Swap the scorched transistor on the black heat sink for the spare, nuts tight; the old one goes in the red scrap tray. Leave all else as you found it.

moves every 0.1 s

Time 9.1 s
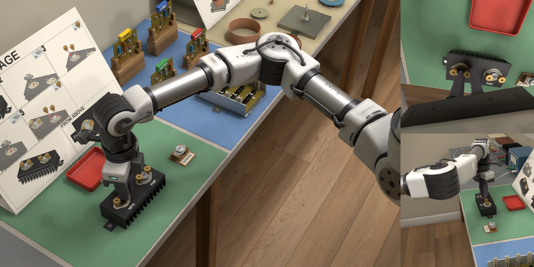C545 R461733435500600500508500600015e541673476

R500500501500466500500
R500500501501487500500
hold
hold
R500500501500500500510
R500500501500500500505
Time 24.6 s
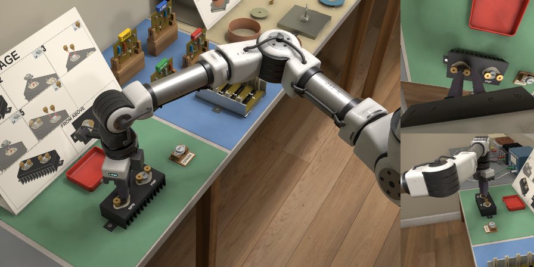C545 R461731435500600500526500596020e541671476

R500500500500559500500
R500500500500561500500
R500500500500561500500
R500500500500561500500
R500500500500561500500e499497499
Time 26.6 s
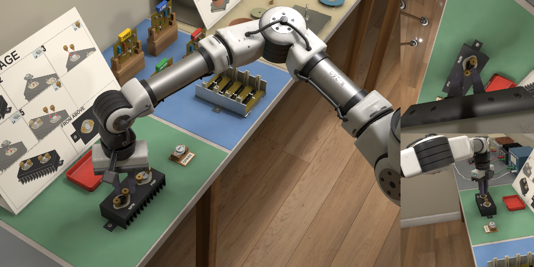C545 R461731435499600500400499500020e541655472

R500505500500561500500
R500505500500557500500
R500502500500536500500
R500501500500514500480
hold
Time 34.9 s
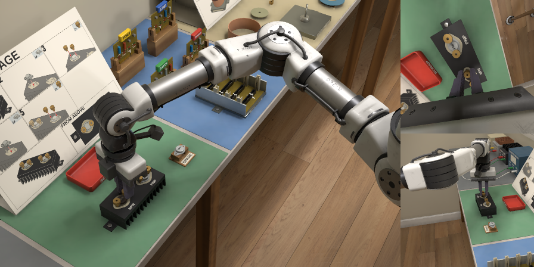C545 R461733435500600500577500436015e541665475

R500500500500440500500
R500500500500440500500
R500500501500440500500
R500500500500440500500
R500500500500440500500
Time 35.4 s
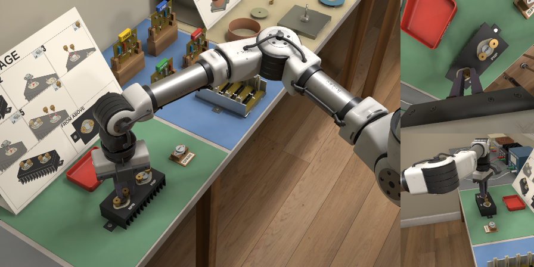C545 R461733435500600500592500539015e541669476

R500500500500440500500
R501499501500440500500
R501498501500440500500
R500497500500441500500
R500497500501445500500
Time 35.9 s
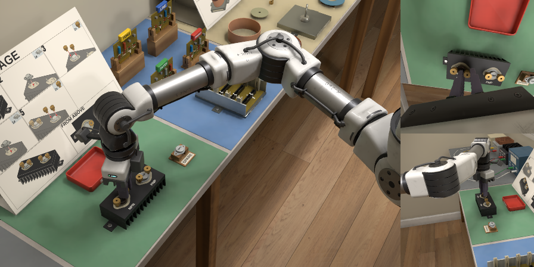C545 R461732435500600500509500600015e541671476

R500498500501464500500
R500499500500486500500
hold
hold
R500498500
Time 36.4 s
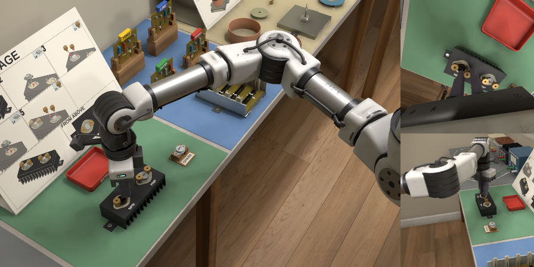C545 R461731435499600500487500599015e541671476

R500496500500504500500
R500495500500525500500
R501495500500547500500
R505496501500558500500
R509497502500560500500
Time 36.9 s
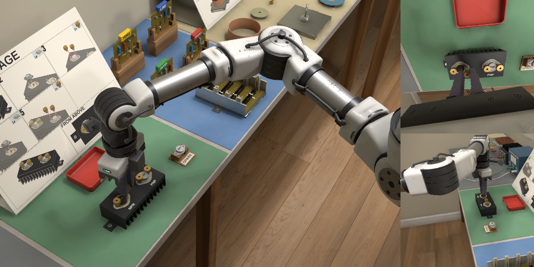C545 R462729435499600500552500585015e542669476

R515500503500561500500
R519503503500561500500
R515508503500561500500
R508510501500557500500
R502509500500536500500
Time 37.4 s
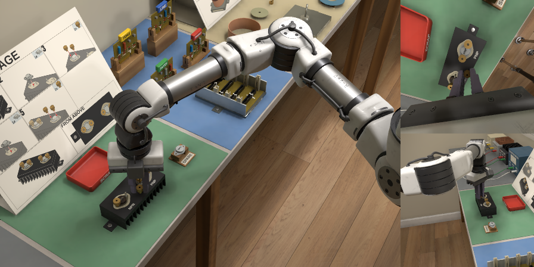C545 R469732436500600500600500497015e547666479

R500506500500514500500
R500504500
R500503500
hold
hold
R500501500500500500510
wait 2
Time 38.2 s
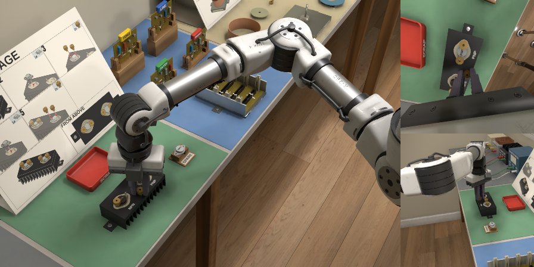C545 R469734436500600500600500492015e547666479

hold
hold
hold
R500496500
R500490500
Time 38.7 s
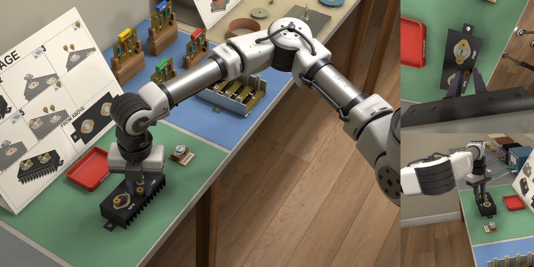C545 R469733436500600500600500492025e547666479

R500488500500512500500
R499492500500534500500
R497496499500549500500
R496497497500554500500
R495497496500555500500
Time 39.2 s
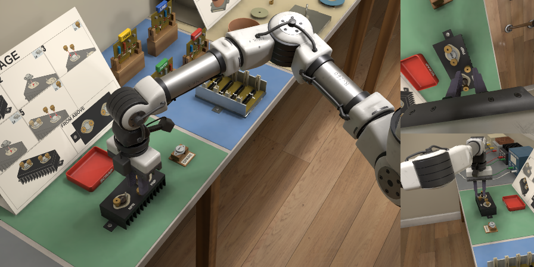C545 R468729435500600500570500429025e547662478

R493499495500556501500
R492499495500556501500
R492499495500556500500
R492500495500556500500e493495493
R492500494500555500500
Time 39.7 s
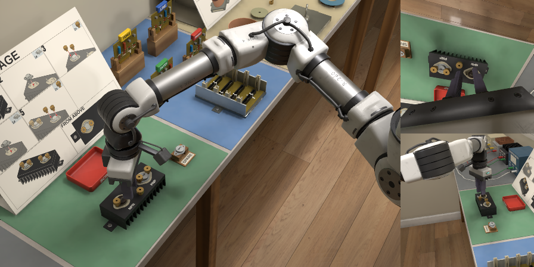C545 R463729433500600500476500403025e543657474

R492500494500555500500
R492500495500555500500
R492500495500556500500
R492500495500556500500
R492500494500555500500
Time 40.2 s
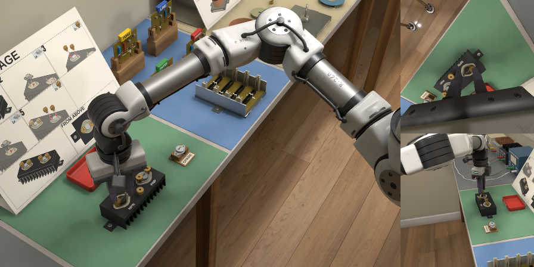C545 R459729430500600500405500469025e539653469

R493500496501555500500
R495501496500555500500
R496501497500556501500
R498501499500544500500
R499500499500522500500
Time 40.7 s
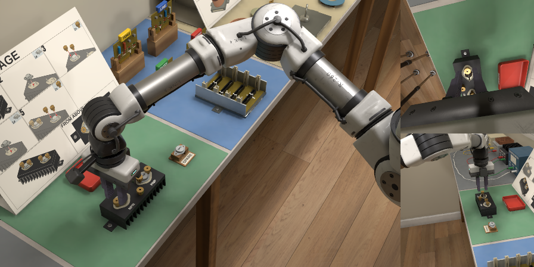C545 R457730429500600500416500555025e536648465

hold
hold
hold
R500505500500503500500
R500509500500506500500
R500509500500505500500
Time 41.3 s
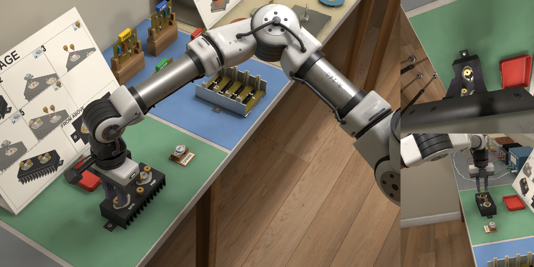C545 R457731429500600500419500559025e536648464

R499506500
R500504500
R500502500500500500475
hold
hold
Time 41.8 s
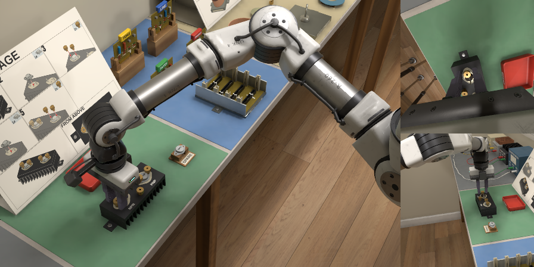C545 R457733429500600500421500561025e536649464

hold
hold
hold
R500500500500496500500
R500500500500477500500
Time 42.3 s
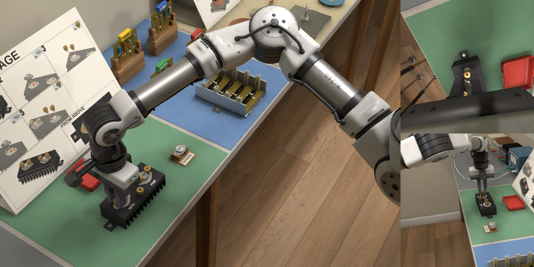C545 R457733429500600500417500556015e536649464

R500500500500455500500
R500500500500444500500
R500500500500442500500
R500500500500442500500
R500500500500442500500
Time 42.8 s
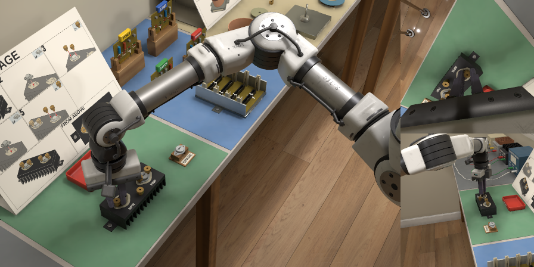C545 R457733429500600500409500460015e536655467

R500500500500442500500
R500500500500442500500
R500500500500442500500
R500500500500443500500
R500500500500443500500
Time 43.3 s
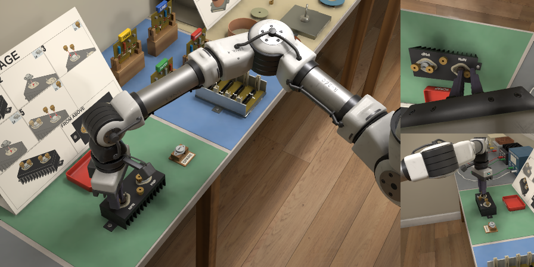C545 R457733429500600500490500401015e536660469

R500500500500442500500
R500500500500442500500
R500500500500442500500
R500500500500442500500
R500500501500442500500
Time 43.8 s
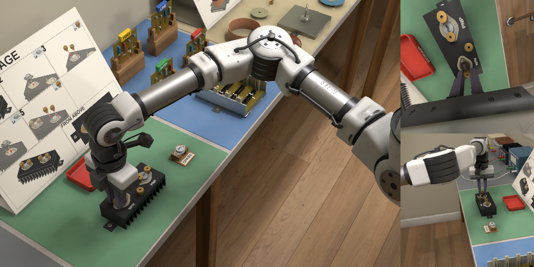C545 R457733428500600500582500442015e536665470

R500500501500442500500
R500500500500442500500
R500500500500442500500
R500500500500442500500
R500500501500442500500
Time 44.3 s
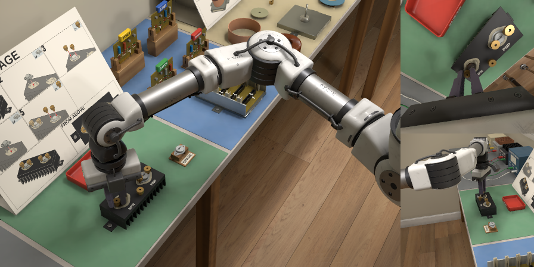C545 R457733428500600500590500543015e536668471

R500500501500442500500
R500500501500442500500
R500500500500442500500
R500500500500442500500
R500500500500446500500
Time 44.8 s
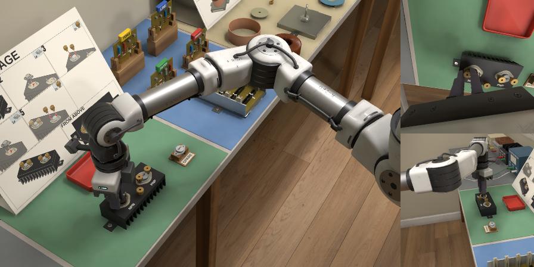C545 R457733428500600500507500600015e536671471

R500500501500466500500
R500500501500487500500
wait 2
R500500500500500500510
R500500500500500500508
hold
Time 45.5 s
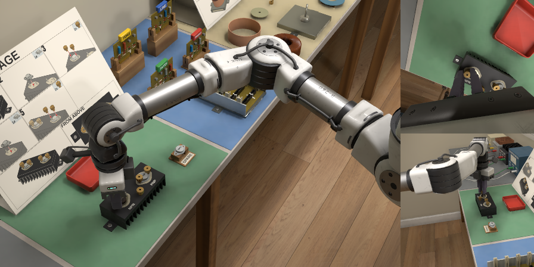C545 R457733428500600500486500599015e536672472

hold
hold
hold
R500500500500505500500
R500500500500525500500
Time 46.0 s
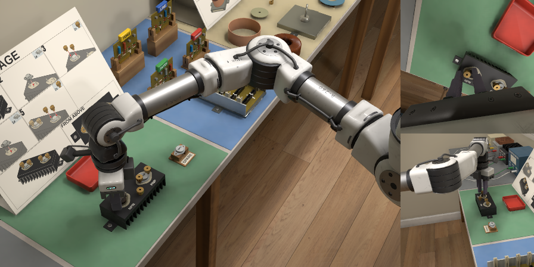C545 R457733429500600500493500600023e536671472

R500500500500547500500
R500500500500558500500
R500500500500561500500
R500500500500561500500
R500500500500561500500
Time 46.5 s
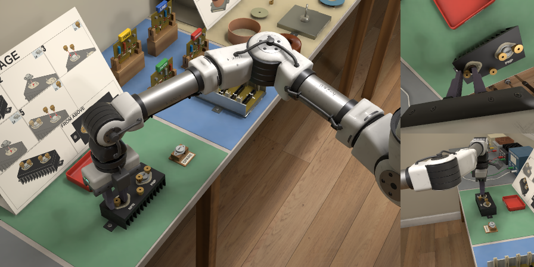C545 R457733429500600500584500555023e536669471

R500500500500561500500
R500500500500561500500
R500500499500561500500
R500500500500561500500
R500500500500561500500
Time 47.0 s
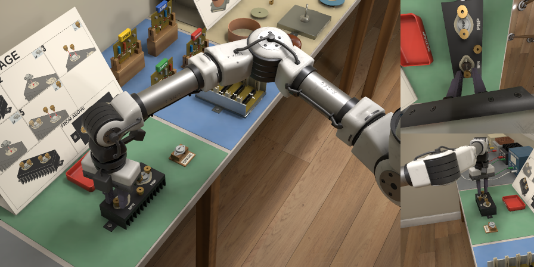C545 R457733429500600500586500449023e536666471

R500499500500561500500
R500500500500561500500
R500500500501561500500
R500500500501561500500
R500500500500561500500
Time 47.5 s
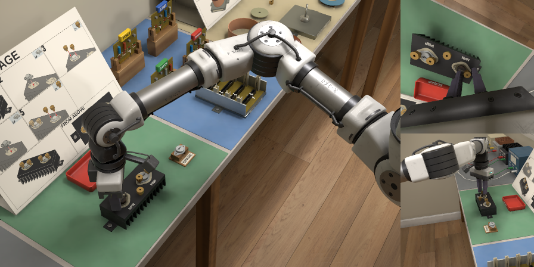C545 R457733429500600500492500400023e536661469

R500500500500561500500
R500500500500561500500
R500500500500561500500
R500499500500561500500
R500500500500560500500
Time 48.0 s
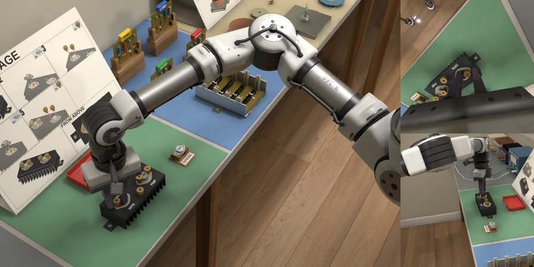C545 R457733429500600500407500463023e536656468

R500500500500560500500
R500500500500561500500
R500499500501559500500
R500500500500545500500
R500500500500529500477
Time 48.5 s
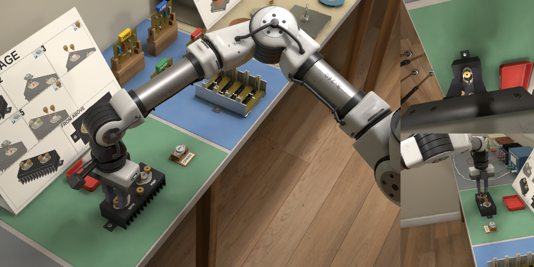C545 R457733429500600500416500554023e536650465

R500500500500514500500
hold
hold
R500500500500500500500
hold
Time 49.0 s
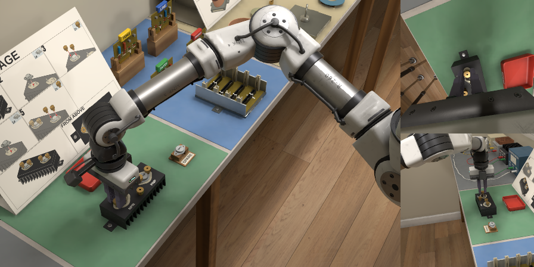C545 R457733429500600500421500561015e536649464

R500500500500496500500
R500500500500476500500
R500500500500455500500
R500500500500445500500
R500500500500443500500
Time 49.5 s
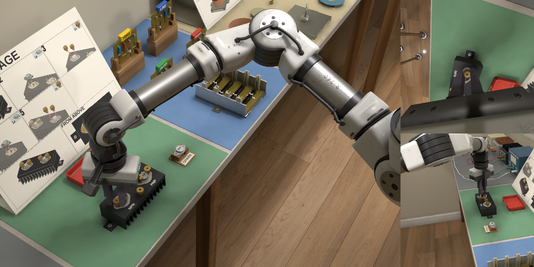C545 R457733429500600500400500501015e536652466

R500500500500442500500
R500500500500442500500
R500500500500442500500
R500500500500442500500
R500500500500442500500
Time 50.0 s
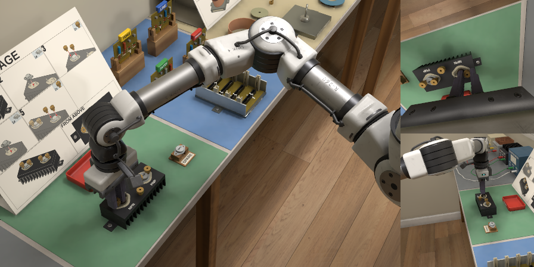C545 R457733429499600500450500413015e536658469

R500500500500442500500
R500500500500442500500
R500500500500442500500
R500500500500442500500
R500500501500442500500
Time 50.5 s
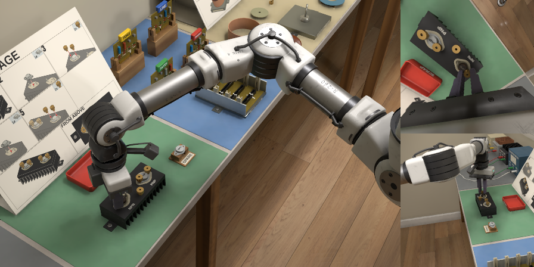C545 R457733428500600500551500414015e536663470

R500500501500443500500
R500500501500443500500
R500500500500442500500
R500500500500442500500
R500500501500442500500
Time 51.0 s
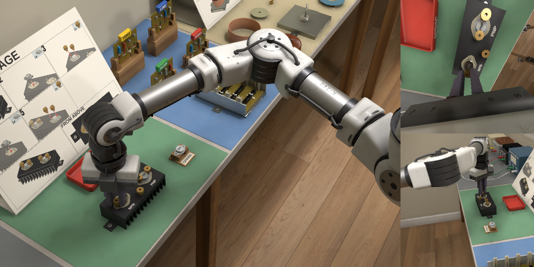C545 R457733428500600500600500502015e536667471

R500500501500442500500
R500500501500442500500
R500500501500442500500
R500500501500442500500
R500500501500442500500
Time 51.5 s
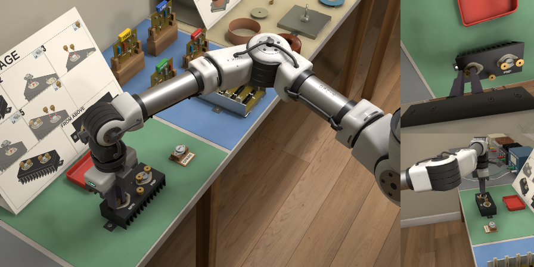C545 R457733428500600500547500588015e536670471

R500500501500442500500
R500500500500446500500
R500500500500466500500
R500500500500487500500
hold
